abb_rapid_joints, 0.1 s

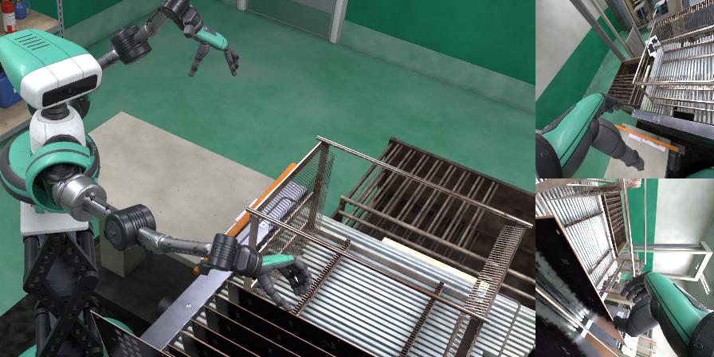R joints 99 60 -17 26 55 -84 -108, 482 -739 419, 50 -51 -70, 70 71 -1, 39, tips 15 19 124, 21 74 125, 4 74 125, -12 75 122, -27 77 109. L joints 127 -6 -56 49 66 -115 50, 427 -67 602, 0 0 -100, -100 0 0, 96, tips 15 12 123, 21 -106 124, 4 -106 125, -13 -107 122, -28 -104 102. Torso joints 442. Camera 43 -1737 1606, 26 74 -62, 96 -25 10
T_ROB_R: MoveAbsJ [99.0,60.4,-16.7,25.9,54.9,-84.4,-107.7], vmax, fine, tool0;
T_ROB_R: g_MoveTo 39.3;
T_ROB_R: Set_thumb [14.8,19.5,124.2];
T_ROB_R: Set_index [21.0,73.8,125.2];
T_ROB_R: Set_middle [4.0,73.7,125.2];
T_ROB_R: Set_ring [-12.4,74.9,121.8];
T_ROB_R: Set_little [-27.5,76.6,109.1];
T_ROB_L: MoveAbsJ [127.4,-6.5,-56.0,49.2,66.4,-115.2,50.4], vmax, fine, tool0;
T_ROB_L: g_MoveTo 96.0;
T_ROB_L: Set_thumb [15.0,12.0,123.1];
T_ROB_L: Set_index [21.1,-105.7,124.2];
T_ROB_L: Set_middle [4.0,-106.2,125.3];
T_ROB_L: Set_ring [-12.5,-106.9,121.5];
T_ROB_L: Set_little [-28.1,-104.4,102.2];
Set_torso [441.7];

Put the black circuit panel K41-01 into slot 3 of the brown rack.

T_ROB_R: MoveAbsJ [101.8,59.7,-17.6,22.1,53.7,-83.1,-109.9], vmax, fine, tool0;
T_ROB_R: g_MoveTo 39.1;
T_ROB_R: Set_thumb [15.2,19.2,124.8];
T_ROB_R: Set_index [21.0,73.9,125.2];
T_ROB_R: Set_middle [4.0,73.9,125.2];
T_ROB_R: Set_ring [-12.5,74.8,121.7];
T_ROB_L: MoveAbsJ [127.4,-6.6,-56.0,49.0,66.4,-115.2,50.4], vmax, fine, tool0;
